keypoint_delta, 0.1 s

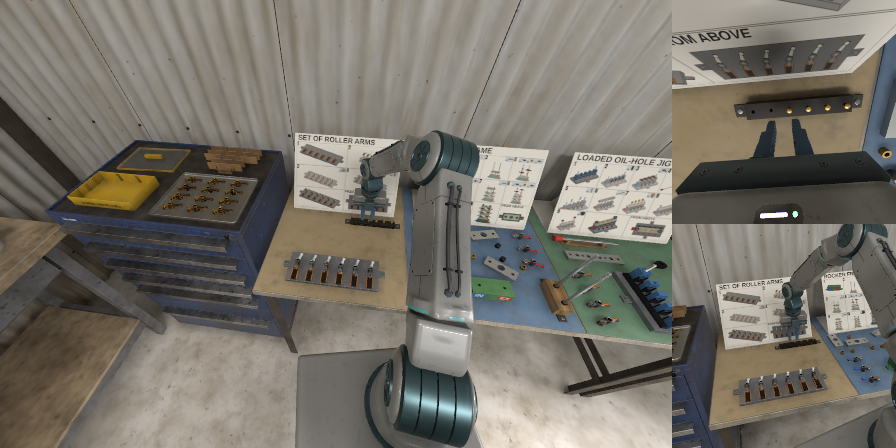R 120 701 668, 0 100 -1, 99 0 -14, 22. Base. Head -4 48. Camera 756, 0 74 67, 100 0 0

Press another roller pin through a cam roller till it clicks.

R511508511500499500500499500
